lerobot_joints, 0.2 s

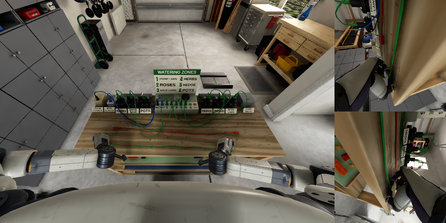R joints 21 57 -81 125 -20 -108 58, 332 -358 885, -3 -79 -62, 100 -3 0, 2, tips 17 36 106, 20 60 108, 6 45 62, -10 42 56, -22 42 51. L joints 44 64 -104 121 -11 -99 69, 361 408 883, 0 79 -62, -100 -1 -1, 2, tips 17 -36 106, 18 -61 108, 7 -45 63, -10 -43 56, -22 -42 51. Torso joints 816. Base. Head 0 53. Camera 122 -1 1519, 60 0 -80, 0 -100 0
{"right_j1.pos": 21.3, "right_j2.pos": 56.6, "right_j3.pos": -81.5, "right_j4.pos": 124.9, "right_j5.pos": -20.2, "right_j6.pos": -108.2, "right_j7.pos": 58.1, "right_grip.pos": 2, "right_thumb_x.pos": 17.4, "right_thumb_y.pos": 35.8, "right_thumb_z.pos": 106.0, "right_index_x.pos": 20.3, "right_index_y.pos": 59.6, "right_index_z.pos": 108.1, "right_middle_x.pos": 6.4, "right_middle_y.pos": 45.3, "right_middle_z.pos": 62.3, "right_ring_x.pos": -10.0, "right_ring_y.pos": 42.5, "right_ring_z.pos": 56.0, "right_little_x.pos": -21.8, "right_little_y.pos": 41.6, "right_little_z.pos": 51.2, "left_j1.pos": 43.5, "left_j2.pos": 63.5, "left_j3.pos": -103.8, "left_j4.pos": 121.4, "left_j5.pos": -11.3, "left_j6.pos": -99.1, "left_j7.pos": 68.8, "left_grip.pos": 2, "left_thumb_x.pos": 16.9, "left_thumb_y.pos": -36.3, "left_thumb_z.pos": 106.0, "left_index_x.pos": 18.0, "left_index_y.pos": -60.8, "left_index_z.pos": 107.9, "left_middle_x.pos": 6.7, "left_middle_y.pos": -45.3, "left_middle_z.pos": 62.9, "left_ring_x.pos": -10.0, "left_ring_y.pos": -43.0, "left_ring_z.pos": 55.8, "left_little_x.pos": -21.9, "left_little_y.pos": -42.3, "left_little_z.pos": 51.2, "t1.pos": 815.8, "forward.pos": 0.0, "left.pos": 0.0, "turn_left.pos": 0.0, "pan.pos": -0.1, "tilt.pos": 53.0}

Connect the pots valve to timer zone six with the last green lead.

{"right_j1.pos": 21.4, "right_j2.pos": 56.4, "right_j3.pos": -81.4, "right_j4.pos": 124.9, "right_j5.pos": -20.1, "right_j6.pos": -108.3, "right_j7.pos": 57.8, "right_grip.pos": 0, "right_thumb_x.pos": 21.4, "right_thumb_y.pos": 57.8, "right_thumb_z.pos": 92.0, "right_index_x.pos": 23.3, "right_index_y.pos": 38.6, "right_index_z.pos": 93.1, "right_middle_x.pos": 6.4, "right_middle_y.pos": 44.5, "right_middle_z.pos": 62.9, "right_ring_x.pos": -10.0, "right_ring_y.pos": 43.5, "right_ring_z.pos": 55.0, "right_little_x.pos": -21.4, "right_little_y.pos": 41.6, "right_little_z.pos": 51.2, "left_j1.pos": 43.3, "left_j2.pos": 63.3, "left_j3.pos": -104.0, "left_j4.pos": 120.8, "left_j5.pos": -11.1, "left_j6.pos": -98.5, "left_j7.pos": 68.7, "left_grip.pos": 0, "left_thumb_x.pos": 22.2, "left_thumb_y.pos": -62.5, "left_thumb_z.pos": 86.4, "left_index_x.pos": 25.1, "left_index_y.pos": -32.8, "left_index_z.pos": 86.1, "left_middle_x.pos": 6.7, "left_middle_y.pos": -44.6, "left_middle_z.pos": 62.7, "left_ring_x.pos": -10.2, "left_ring_y.pos": -43.3, "left_ring_z.pos": 55.6, "left_little_x.pos": -21.4, "left_little_y.pos": -41.9, "left_little_z.pos": 51.6, "t1.pos": 815.2, "forward.pos": 0.0, "left.pos": -0.2, "turn_left.pos": 0.0, "pan.pos": 0.0, "tilt.pos": 53.0}
